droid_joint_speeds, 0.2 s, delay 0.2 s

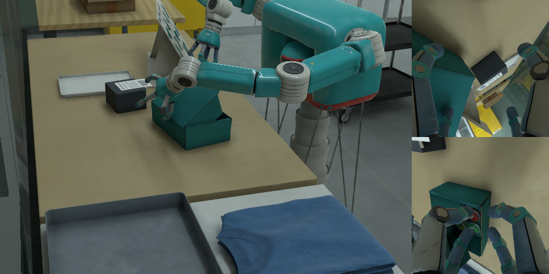R joints 98 65 -78 137 -106 71 140, 403 -141 950, 44 19 -88, -71 68 -20, 30, tips 0 -22 123, 22 0 123, 0 22 123, -23 0 123. L joints 81 30 -62 57 -67 55 44, 626 -1 919, 15 -74 -66, 98 20 -1, 121, tips 0 66 123, 66 0 123, 0 -68 123, -66 0 123. Torso joints 358. Base. Camera 1276 1531 1629, -42 -79 -45, -89 46 2

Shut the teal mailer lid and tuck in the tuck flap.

[0.19, -0.80, 0.05, -0.77, 0.63, 0.27, -0.02, 0.76, 0.000, 0.000, 0.000, 0.000, 0.000, 0.000, 0.000, 0.000, 0.000, 0.000, 0.000, 0.000, -0.04, 0.09, -0.03, 0.22, -0.11, -0.18, 0.07, 0.04, 0.000, 0.000, 0.000, 0.000, 0.000, 0.000, 0.000, 0.000, 0.000, 0.000, 0.000, 0.000, 0.000, 0.000, 0.000, 0.00]
